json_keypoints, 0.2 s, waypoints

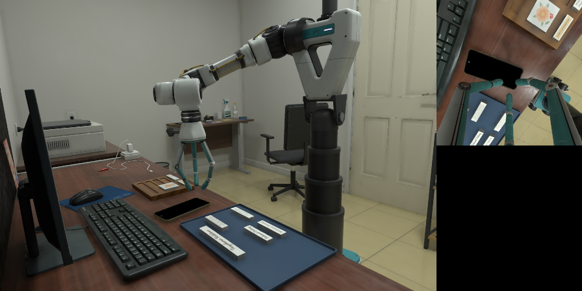R 511 -161 72, -2 0 -100, -99 12 2, 34, tips 0 -23 200, 20 12 199, -20 12 199. Base. Camera 1015 524 355, -65 -74 -18, -74 67 -5
{"arm": {"points": [513.6, -161.2, 191.5, 537.7, -164.3, 71.0, 484.5, -157.6, 72.1], "thumb": [0.0, -23.5, 199.5], "index": [20.1, 11.7, 199.0], "middle": [-19.8, 11.6, 199.5]}, "base": [0.0, 0.0, 0.000]}

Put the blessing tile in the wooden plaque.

{"arm": {"points": [550.5, -50.7, 187.4, 572.0, -53.5, 66.4, 518.8, -47.9, 68.6], "thumb": [0.0, -23.4, 199.6], "index": [20.2, 11.7, 198.9], "middle": [-19.2, 11.5, 199.4]}, "base": [0.0, -0.2, 0.000]}
